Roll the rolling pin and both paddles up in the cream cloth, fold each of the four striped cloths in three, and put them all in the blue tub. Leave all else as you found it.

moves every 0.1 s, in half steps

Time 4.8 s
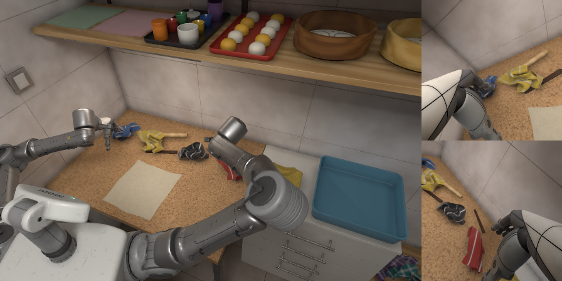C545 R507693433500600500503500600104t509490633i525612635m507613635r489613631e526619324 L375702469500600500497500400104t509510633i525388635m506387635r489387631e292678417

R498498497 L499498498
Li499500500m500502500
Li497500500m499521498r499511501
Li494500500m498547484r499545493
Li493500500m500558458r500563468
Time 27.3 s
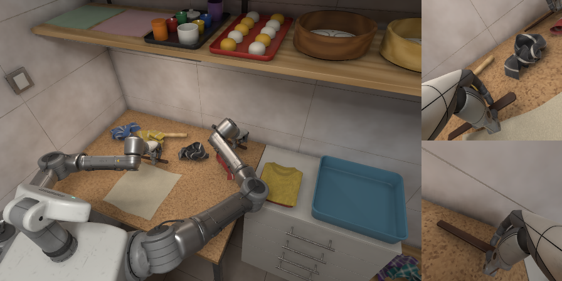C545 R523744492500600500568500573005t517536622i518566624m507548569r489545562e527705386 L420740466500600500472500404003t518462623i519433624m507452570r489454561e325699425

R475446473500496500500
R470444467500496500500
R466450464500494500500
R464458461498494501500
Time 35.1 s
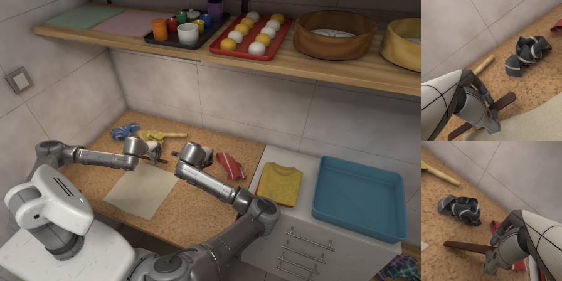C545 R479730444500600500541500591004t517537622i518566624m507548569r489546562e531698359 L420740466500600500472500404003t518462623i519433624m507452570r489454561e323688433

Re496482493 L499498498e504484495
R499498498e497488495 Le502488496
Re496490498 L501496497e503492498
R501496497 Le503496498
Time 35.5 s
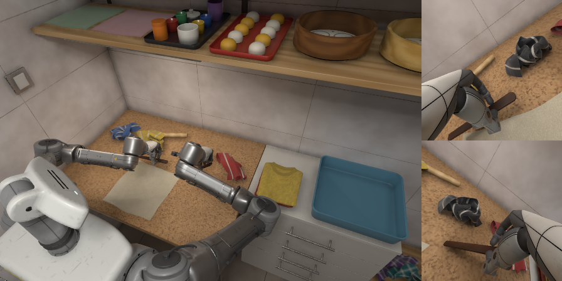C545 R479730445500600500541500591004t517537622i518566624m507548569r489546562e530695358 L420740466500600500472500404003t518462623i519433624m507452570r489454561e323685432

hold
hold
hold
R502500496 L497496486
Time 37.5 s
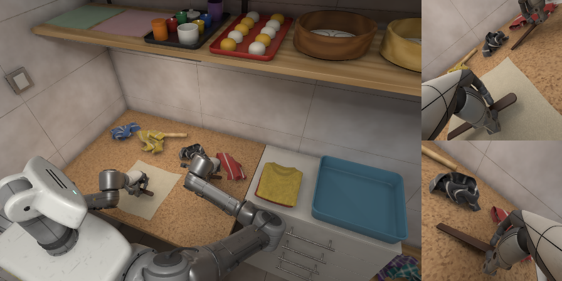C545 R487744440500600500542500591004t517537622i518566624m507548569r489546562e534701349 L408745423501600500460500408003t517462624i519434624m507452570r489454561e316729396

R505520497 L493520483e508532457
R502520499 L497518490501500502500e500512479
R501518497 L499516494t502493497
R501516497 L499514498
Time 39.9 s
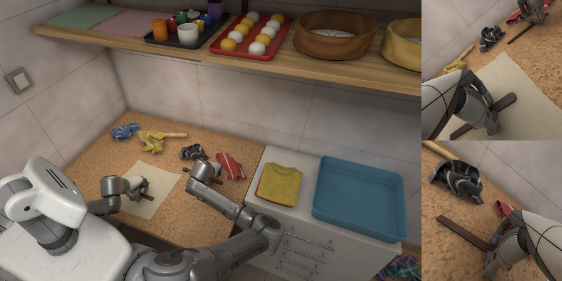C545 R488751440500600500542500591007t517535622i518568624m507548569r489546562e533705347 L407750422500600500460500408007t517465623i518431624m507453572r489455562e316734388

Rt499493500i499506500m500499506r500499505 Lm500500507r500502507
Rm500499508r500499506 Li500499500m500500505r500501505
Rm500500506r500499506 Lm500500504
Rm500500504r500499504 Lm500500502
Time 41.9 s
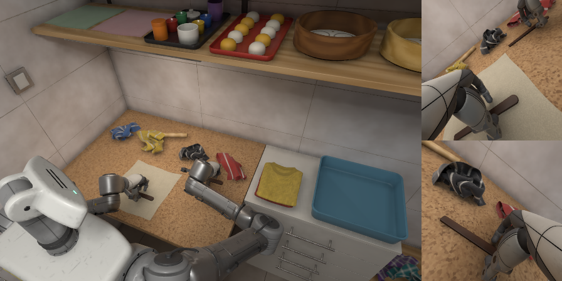C545 R486751441500600500541500591016t516528622i517574624m507547580r489543571e532705348 L407747422500600500460500408014t516471622i518428624m507453580r489457571e317734389

R486498503502498499500 L500466500e601584411
R488498502 L497468506e600568425
R488498502 L494468517501496502500e574534472
R487500505 L490468535501494502500e546504516
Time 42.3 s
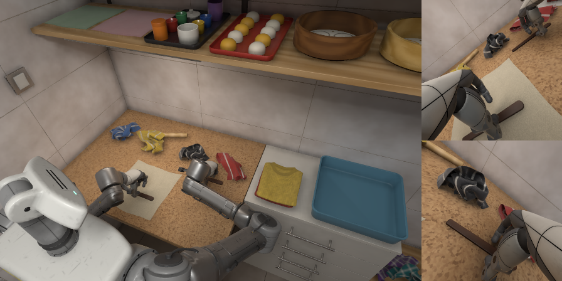C545 R483750442500600501540499592016t516528622i517574624m507547580r489543571e530705350 L407740423500600500461500408014t516471622i518428624m507453580r489457571e335746376

R489502504 L489468550501494502500
R490502503 L488468560501494502500
R491500500 L488470560500492500500
R493500499 L487476551502492499500
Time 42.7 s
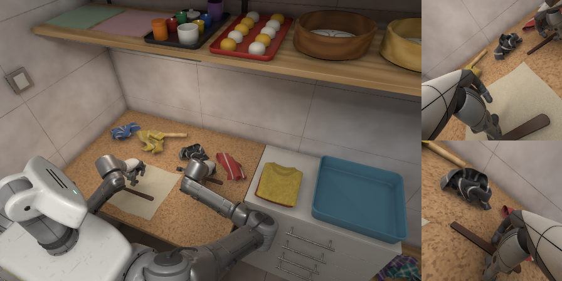C545 R481751443500600500540500592016t516528622i517574624m507547580r489543571e529706351 L405735434500600499464499407014t516471622i518428624m507453580r489457571e339744385

L490482540502494499500
L494488522
R499498498
hold
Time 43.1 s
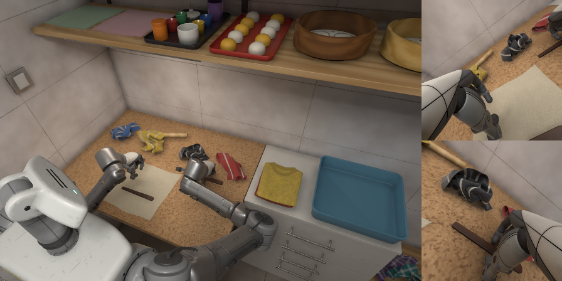C545 R481751443500600500540500592016t516528622i517574624m507547580r489543571e528706351 L403732441500600500467500405014t516471622i518428624m507453580r489457571e339742388

hold
hold
Rt500502500i500498500
Rt501505500i501495500
Rt501505500
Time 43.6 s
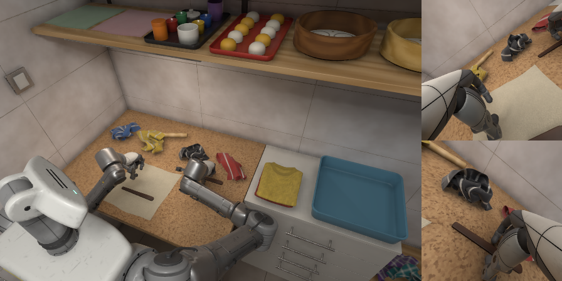C545 R481751443500600500540500592014t516530622i518572624m507547580r489543571e528706351 L403732441500600500467500405014t516471622i518428624m507453580r489457571e339742388

Rt501505500i501495500
Rt501505500i500495500
Rt501505500i500495500
Rt501505500i500495500
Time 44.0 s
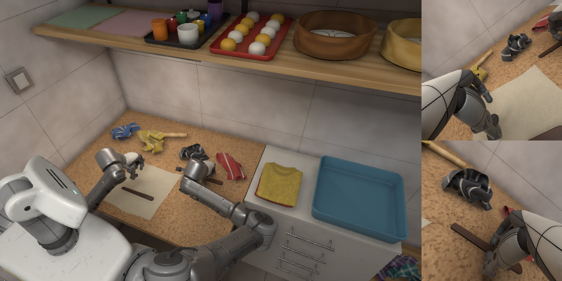C545 R481751443500600500540500592005t517536623i518566624m507547580r489543571e528706351 L403732441500600500467500405014t516471622i518428624m507453580r489457571e339742388

Rt500501499i500499499
Rt500504498i501496498m500500499r500500499
Rt500505498i501495497m500500496r500500497
R499502498
Rm500500496r500500497
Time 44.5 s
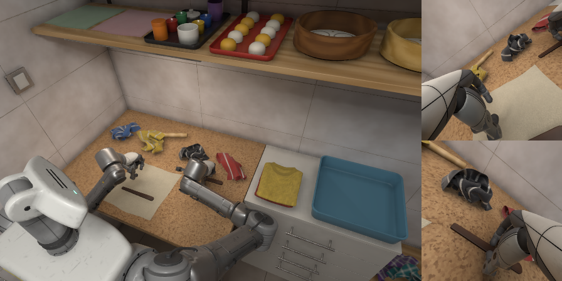C545 R481751443500600501540499592003t517536622i519565623m507547577r489543569e528706351 L403732441500600500467500405014t516471622i518428624m507453580r489457571e339742388

R499500498t501506498i501495498m500500497r500500497
Rm500500497r500500497
Rm500500497r500500497
hold
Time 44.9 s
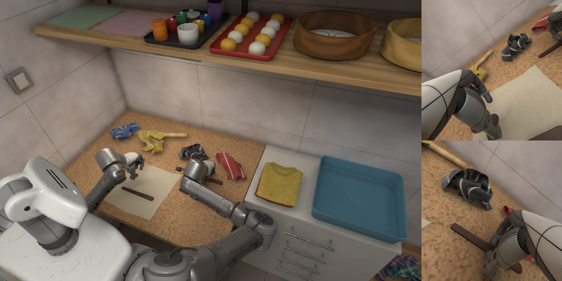C545 R481751443500600501540499592003t517537622i519565623m507547573r489543565e528706351 L403732441500600500467500405014t516471622i518428624m507453580r489457571e339742388

Rm500500497r500501497
hold
R501502497m500500497r500501498
hold
R501500497m500501498r500501499
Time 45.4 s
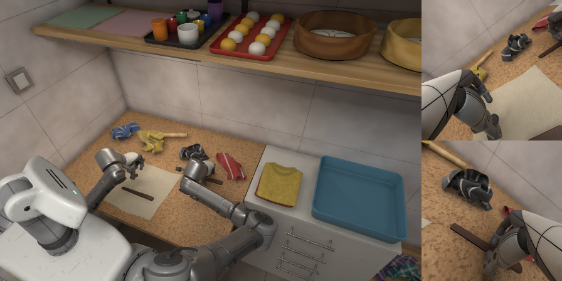C545 R481751443500600501540499592004t517537622i519565623m507547569r489545562e528706351 L403732441500600500467500405014t516471622i518428624m507453580r489457571e339742388

hold
hold
Rr500501499
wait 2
Le480486518
L502498499e443462541
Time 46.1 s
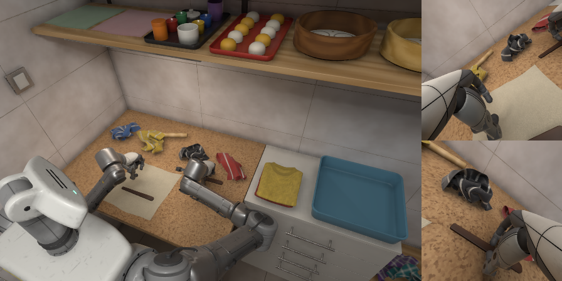C545 R481751443500600501540499592004t517537622i519565623m507548568r489546560e528706351 L403732441500600500468500405014t516471622i518428624m507453580r489457571e338742389

Le419438560
Le415424564
L499500498500500500500e421416563
L499498498e428408564
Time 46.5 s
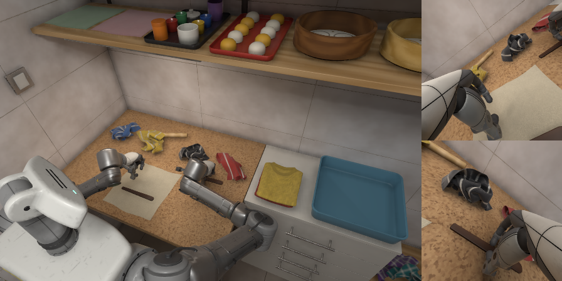C545 R481751443500600501540499592004t517537622i519565623m507548568r489546560e528706351 L404732441500600500468500405014t516471622i518428624m507453580r489457571e322727401

Le436402562
Le446398558
Le455392555
Le464390550
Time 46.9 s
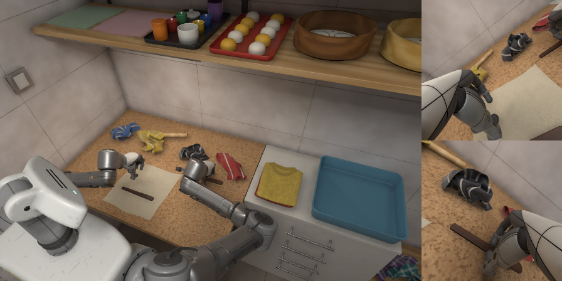C545 R481751443500600500540499592004t517537622i519565623m507548568r489546560e528706351 L403732441499600501468500405014t516471622i518428624m507453580r489457571e310707413

Le474392547
Le482406538
hold
hold
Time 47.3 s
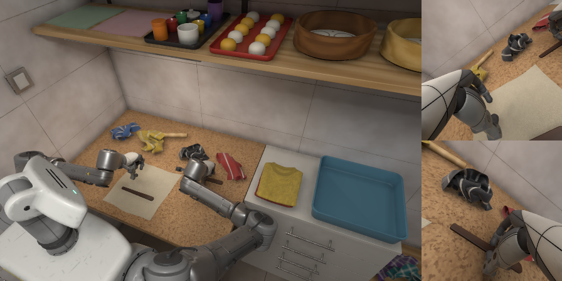C545 R481751443500600500540499592004t517537622i519565623m507548568r489546560e528706351 L403732441500600500468500405014t516471622i518428624m507453580r489457571e306690421

hold
hold
Lt500501501i500499502m500500501
Lt498507506i499490508m499499510
Lt496521512i502476512m498485537
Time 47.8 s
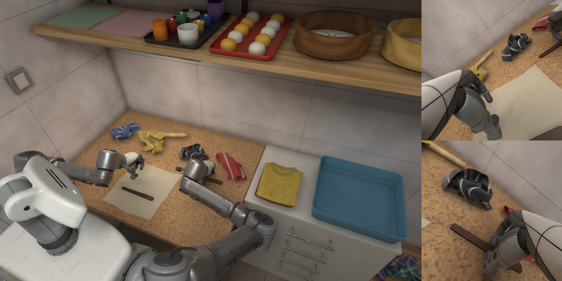C545 R481751443500600501540499592004t517537622i519565623m507548568r489546560e528706351 L403732441500600500468500405017t516473624i517425627m507453583r489457571e306690420

Lt494533510i506467508m499462550
Lt495530504i506476503m499439541
Li506485499m502455518
Lt499508498m502473502
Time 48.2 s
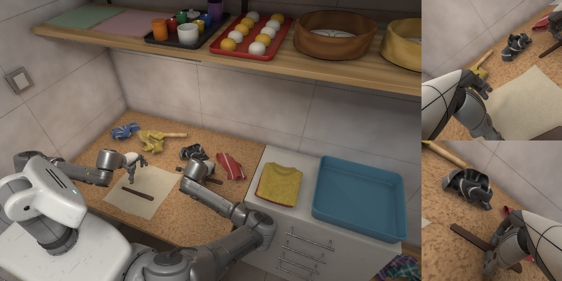C545 R481751443500600500540499592004t517537622i519565623m507548568r489546560e528706351 L403732441500600500468500405096t509507634i524391636m505398636r489457571e306690420

Li502497499m501489499
Lt500502500m500493500
hold
hold
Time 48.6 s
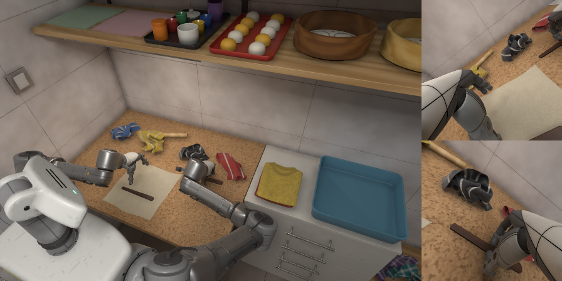C545 R481751443500600500540499592004t517537622i519565623m507548568r489546560e528706351 L403732441500600500468500405104t509510633i525388635m507387635r489457571e306690420

hold
L502494512500498500500t501494501i500506501m500504500
R501496497 L506490527500496500500t501491501i500510501m500508500e510484513
R499494498 L509486543500494500500t502489500i500512500m500510500
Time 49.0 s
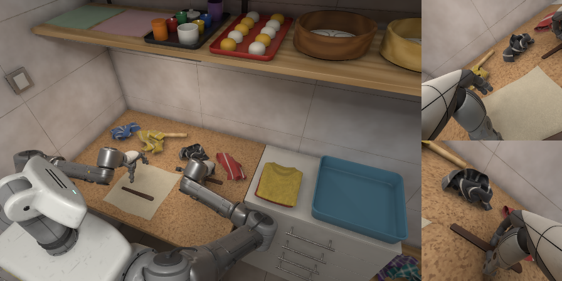C545 R480751443500600500540500592004t517537622i519565623m507548568r489546560e528706351 L404731444500600500469500405096t510505634i525394635m507391635r489457571e307688422

R500492500 L510482554500494500500t502490500i500511500m500511500
R499488498 L512480562500494500500t502490500i500510500m500511500
R501486497 L512480567500492500500t502490500i500510500m500511500
R501488497 L516480569500492500500t502490500i500511500m500511500
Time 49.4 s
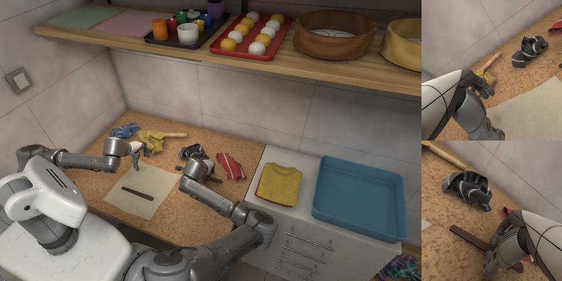C545 R480750443500600500540500592004t517537622i519565623m507548568r489546560e529706351 L406728455500600499473499404072t511493634i525406635m506404635r489457571e310685425

R501488497498500501500 L518482568502492499500t502489500i500505500m500511500
R499488498 L519486565502492499500t501496500i500505500m500505500
R499488498 L517488562503492501500t500497500i500504500m500505500
R498488497 L520490560503494501500t500501500i500501500m500501500e534494520
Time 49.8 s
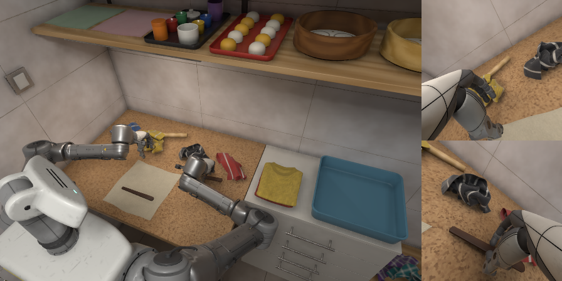C545 R480748443500600500540500592004t517537622i519565623m507548568r489546560e529705352 L410725471500600499479499402052t513483634i525416635m506415635r489457571e316684429

R498488497 L521492557502494499500t500495500i500502500m500503500r500500498e539496519
R494488497 L524494555502494499500t500498500r501500500e540498518
R487488494 L525498552502494499500t500497500i500502500r500499500
R473486490 L526500554502494499500t500501500r500500501
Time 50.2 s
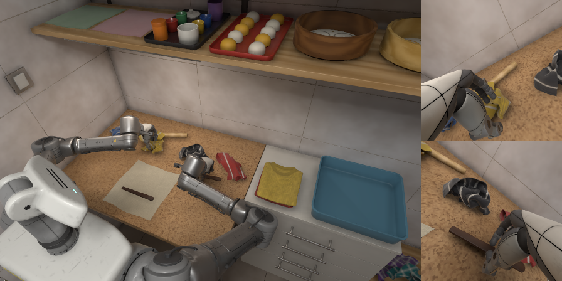C545 R479745442500600500540500592004t517537622i519565623m507548568r489546560e529704353 L414725483500600499483499401047t513481634i525418635m506418635r490457571e324683433

R460486486 L528502553502494499500
R443486484 L528502553503494501500
R432486481500502500500 L528506553503494501500i500499500
R422486480e455508535 L529506550502494499500
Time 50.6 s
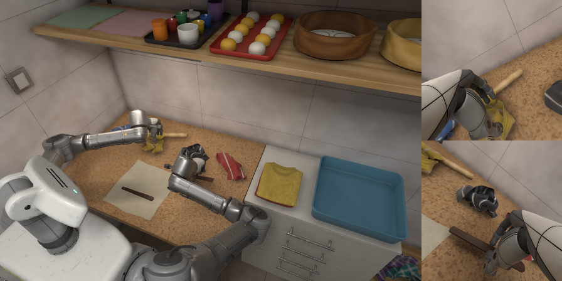C545 R468743440500600500541500591004t517537622i519565623m507548568r489546560e523706357 L420726495500600499487499401048t513481634i525418635m506418635r489457571e334684436

R415486477500502500500e450508538 L528508549
R411488477500502500500e444510539 L526506545502496499500
R411488477 L524508542503496501500
R413490476500502500500 L522508538503496501500
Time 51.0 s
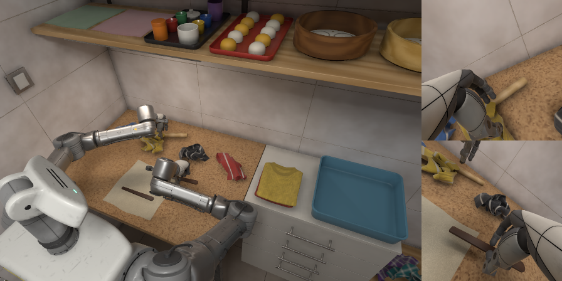C545 R450741436500600500542500591004t517537622i519565623m507548568r489546560e512708364 L425728505500600499490499400048t513482634i525417635m506418635r489457571e343684438

R415492477 L520510535
R422494480500502500500 L517508530
R430496482e452490532 L514508524e532496505
R432500481498502501500e464466541 L511510524
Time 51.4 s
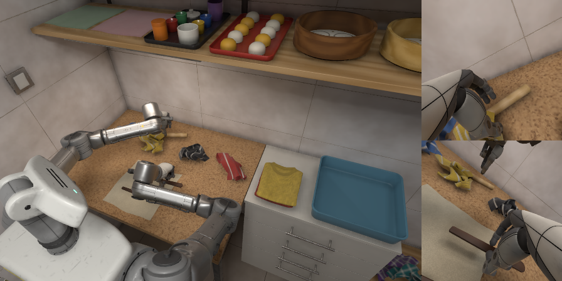C545 R433740432500600500543500590004t517537622i519565623m507548568r489546560e500710370 L429730512500600499491499400048t513482634i525417635m506418635r489457571e350684439

R430502482e465452548 L510508522
R428502483500502500500e459452546 L509510520
R427502481500502500500e454450544 L506510519
R430506482e452450541 L505512518
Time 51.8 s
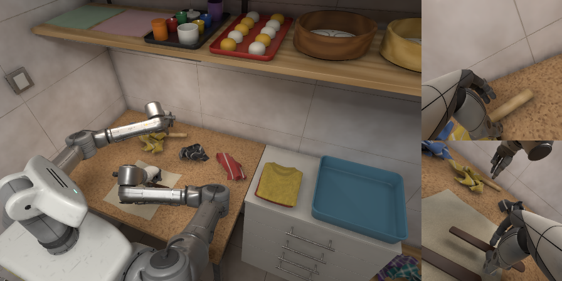C545 R418741428500600500545500589004t517537622i519565623m507548568r489546560e491700379 L431733517500600499491499400048t513482634i525417635m506418635r489457571e355684439

R434506485500502500500e453448538 L505512518
R441506485e453456531 L505512513
R448508486e457462525 L504512511
R458508487e465466520 L502514508
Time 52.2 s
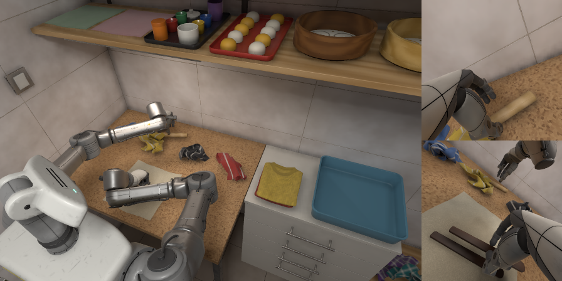C545 R406743426501600500546500589004t517537622i519565623m507548568r489546560e481691386 L431736521500600500491500400048t513482634i525417635m506418635r489457571e359684439

R469508490e473466518 L502516503
R482508492e482472513 L502518499
R490510494e489480509 L501518497
R493512495e490486506 L501520497
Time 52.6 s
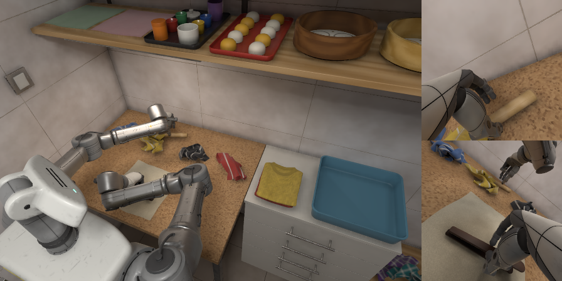C545 R401745424501600500546500589004t517537622i519565623m507548568r489546560e476685389 L431740522500600500491500400048t513482634i525417635m506418635r489457571e360686439

R495514496e496488505 L501524497
R496512498e497494502 L501522497
R498512497e497504499 L498522497
R498510497e499506498 L501516497
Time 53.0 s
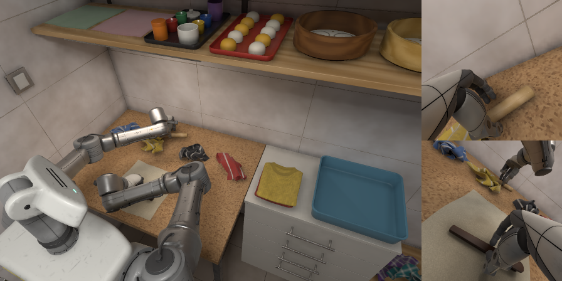C545 R400748424500600500546500589004t517537622i519565623m507548568r489546560e475684390 L431745522500600500491500400048t513482634i525417635m506418635r489457571e361688438

R501508497t502506498i500496499m500501500 L501512497
hold
hold
R501500497500502500500
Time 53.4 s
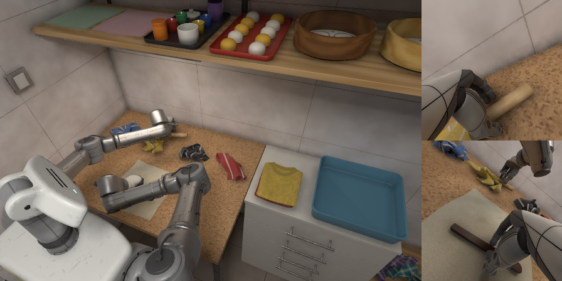C545 R400749424500600500546500589004t517537622i518565624m507549568r489546560e475685390 L431747522500600500491500400048t513482634i525417635m506418635r489457571e361689437

hold
L501498497
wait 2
L500496496
L502496495
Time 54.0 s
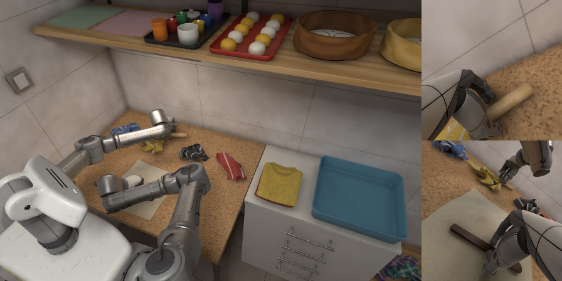C545 R400749424500600500546500589004t517537622i518565624m507549568r489546560e475685389 L432747522500600500491500400048t513482634i525417635m506418635r489457571e361689437

hold
hold
hold
Rt501503499i500497499 L501498497
Rt500501500i500499500 L501500497
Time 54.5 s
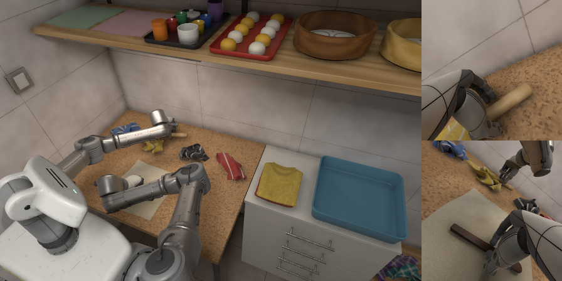C545 R400749424500600500546500589004t517537622i518565624m507549568r489546560e475685389 L432747522500600500491500400048t513482634i525417635m506418635r489457571e361689437

R501498497t500499500i500501500 L502502499
L502502499
Rt500498500i500502500 L501500497
Rt500498500i500502500
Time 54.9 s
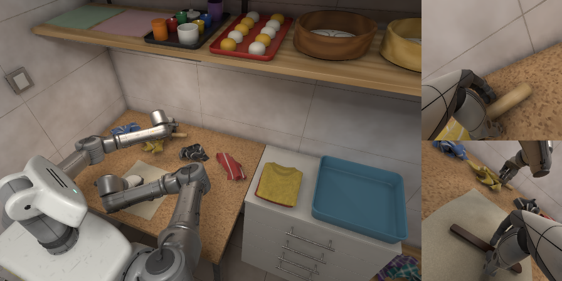C545 R400749424500600500546500589006t517536622i518566624m507549568r489546560e475685389 L432748522500600500491500400048t513482634i525417635m506418635r489457571e362690437

Rt499495500i499505500m500499503r500499503
Rt499495500i499505500m500499506r500499506
Rm500500506r500499506
Rt500498500m500500507r500499506 Lt500498500i500502500m500501500
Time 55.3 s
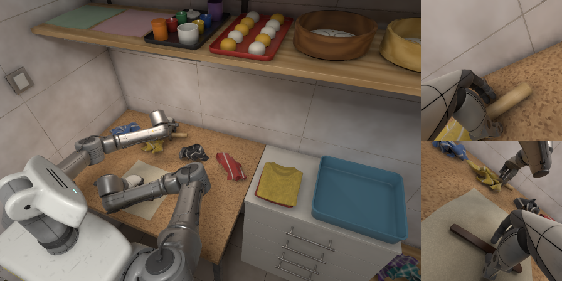C545 R400749424500600500546500589012t517531622i518571624m507548572r489545565e475685389 L432748522500600500491500400048t513482634i525417635m506418635r489457571e362690437

Rt500499500m500499506r500499505 Lt501495500i500505500m500505500
Rt500499500m500499505r500499504
Lt501496500i500505500m500505500
Lt501496500i500505500m500505500
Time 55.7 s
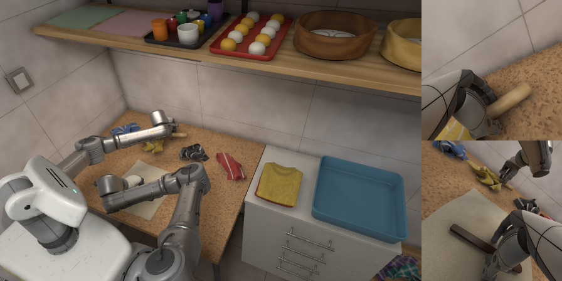C545 R400749424500600500546500589014t516530622i518572624m507547579r489544571e475685389 L432748522500600500491500400039t514477634i525422635m506422635r489457571e362690437

Li500505500m500505500
Lt501496500i500505500m500505500
Lt501496500i500505500m500505500
Li500505500m500505500
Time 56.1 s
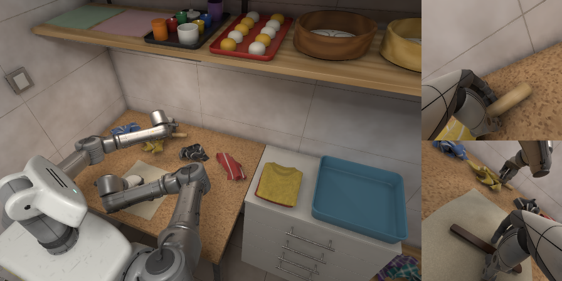C545 R400749424500600500546500589014t516530622i518572624m507547580r489544571e475685389 L432748522500600500491500400027t515472634i525429635m506429635r489457571e362690437

Lt501496500i500505500m500505500
Lt500501500i500505500m501500500
Lt500495499i500502499m500502499
Lt501486497i499505498m500505498r500500497
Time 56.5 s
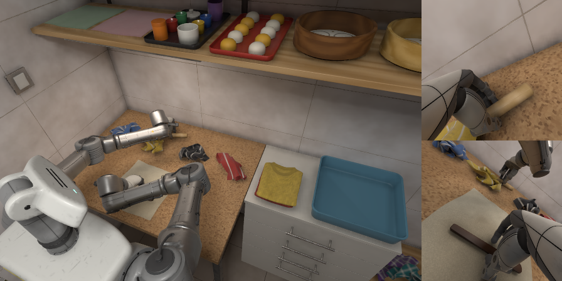C545 R400749424500600500546500589014t516530622i518572624m507547580r489544571e475685389 L432748522500600500491500400025t515473634i526432636m507431635r489457571e362690437

Lt502477493i499508497m499510496
Lt502477493i498510497r500500497
Lt502477493i498512496m500512495r500500497
Lt502478493r500500497
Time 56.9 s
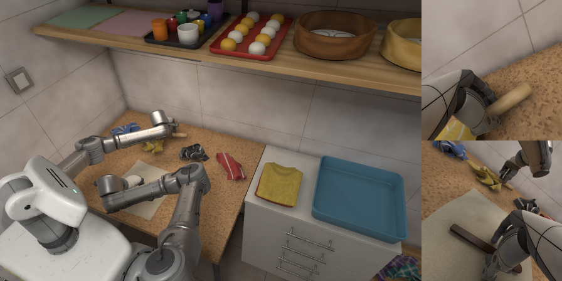C545 R400749424500600500546500589014t516530622i518572624m507547580r489544571e475685389 L432748522500600500491500400021t515469634i525432635m507432635r489457567e362690437

Lt502478493r500500497
Lt502478493r500499497
Lt502478493r500499497
Lt502478493r500499497
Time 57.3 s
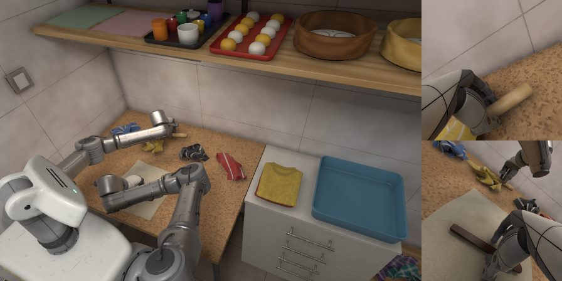C545 R400749424500600500546500589014t516530622i518572624m507547580r489544571e475685389 L432748522500600500491500400021t515470634i525432635m508432635r489456564e362690437

Lt502478493
Lt502478493r500499498
Lt502478493
Lt502478493r500498499
Lt502478493
Lt502478493
Lt502478493
R501490497 L501496497t502478493
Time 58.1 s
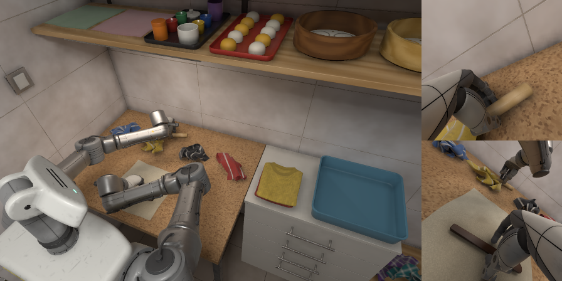C545 R400749424500600500546500589014t516530622i518572624m507547580r489544571e475685389 L432748522500600500491500400021t515470634i525432635m508432635r489453560e362690437

R501482497 L505492497t502478493
R501474497 L510490497t502478493
R501470497 L511488496t502478493
R503470498e504474507 L513490495t502478493i499511497
